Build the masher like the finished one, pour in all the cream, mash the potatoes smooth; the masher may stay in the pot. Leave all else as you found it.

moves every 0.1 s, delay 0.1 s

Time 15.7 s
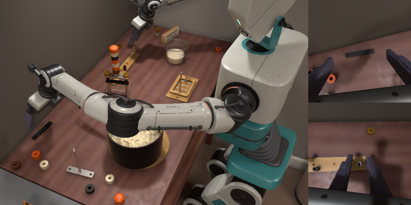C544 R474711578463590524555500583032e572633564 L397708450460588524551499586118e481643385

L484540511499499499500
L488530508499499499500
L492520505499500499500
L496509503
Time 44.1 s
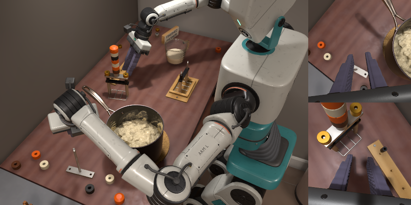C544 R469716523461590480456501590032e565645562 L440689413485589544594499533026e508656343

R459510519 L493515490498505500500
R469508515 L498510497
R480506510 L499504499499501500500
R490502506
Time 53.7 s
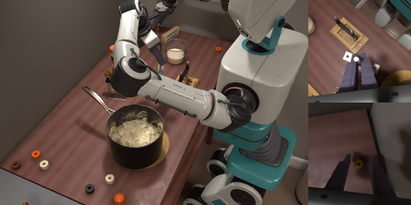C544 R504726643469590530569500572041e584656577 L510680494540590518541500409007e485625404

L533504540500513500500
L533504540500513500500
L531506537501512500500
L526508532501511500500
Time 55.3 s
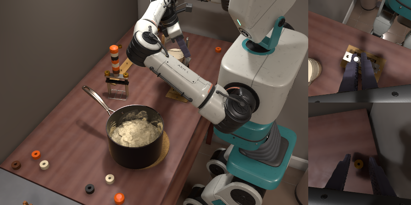C544 R504726643468590530569500572041e584656577 L535690517543590505511500401007e492628440

R500514500 L500510500e498504500
R500513500 L500511500
R500507501 L500507500
R500502500
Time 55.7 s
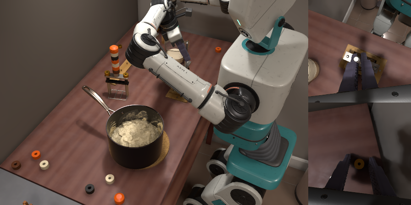C544 R504732643469590530569500572041e584659577 L535694517543590505511500401007e491630440

hold
R501500500500500500460 L500500500500500500511
hold
hold
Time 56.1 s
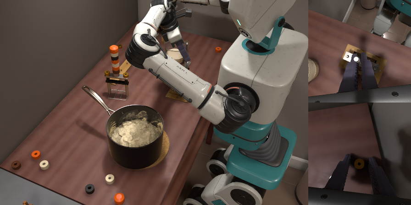C544 R504732643468590530569500572041e584659577 L535694517543590505511500401007e491630440

hold
hold
hold
hold
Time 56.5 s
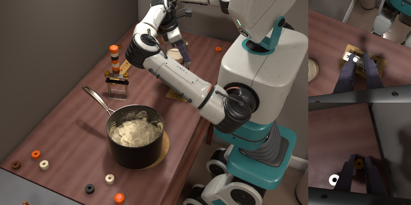C544 R504732643468590530569500572022e584659577 L535694517543590505511500401018e491630440

hold
R500491500 L495494499500497500500
R500481498 L489486499500494500500
R501469490 L481476497501490500500
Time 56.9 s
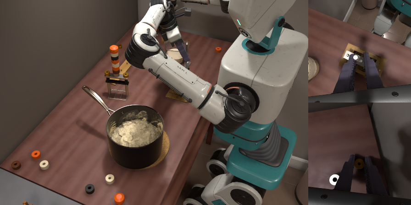C544 R504730643468590530569500572022e584659577 L534693517543590507515500401018e491630439

R502463479 L474470495501485500500
R506466467e528467507 L465470488501482500500
R508473456 L460477480501480499530
R508477452 L458488473502480499500e491493450
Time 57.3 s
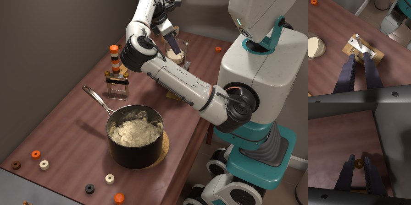C544 R505715632468590531569500572022e593647580 L521681513540590518537502407018e489625429

R507478451 L458497469502481500500
R507478451 L459502466501481500500
R508478451 L459505465501482500500
R507478451 L459506465501482500500
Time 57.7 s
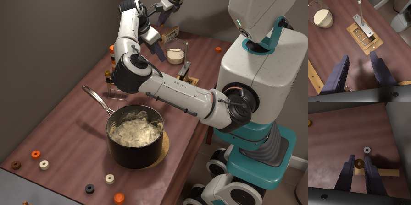C544 R509706611468589531569500572022e603638580 L503679500534589531563504422048e485624406

R507478451e508482495 L459506465500482500500e503506456
R507478451 L459505465500482500500e506506458
R507478451 L460505464501483500500e507510460
R507477451 L459506464501483500500e508512462
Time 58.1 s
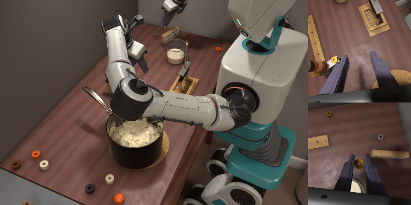C544 R512697592468589531569500572022e608631578 L487681486526588540579504439048e486627386

R507477452 L459506464501482500500
R507478452 L459505464501482500500
R508478451 L459506464500482500500
R507477451 L458506464500482500500
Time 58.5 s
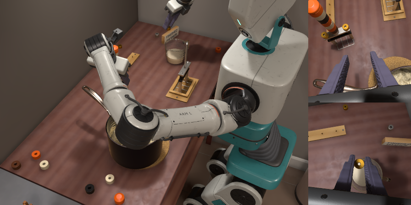C544 R515686569468590531569500572022e607623575 L467684469513587548594505466048e490634370

R507478452 L458506463501482500500e511510478
R507478452e491477482 L458505463501482500500
R507477452 L459505463501482501500
R508477452 L459506463500482501500
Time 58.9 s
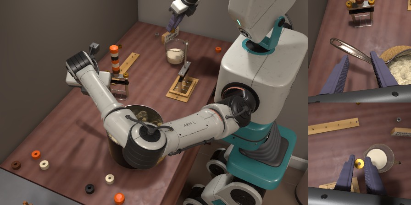C544 R518676548468590531569500572022e604614568 L449686453500586551600505493048e494639360

R508479451 L458506463501482500500
R507480452 L458505463501482500500
R507484452 L459505462501482500500
R507501455e487484475 L459505462501482500500
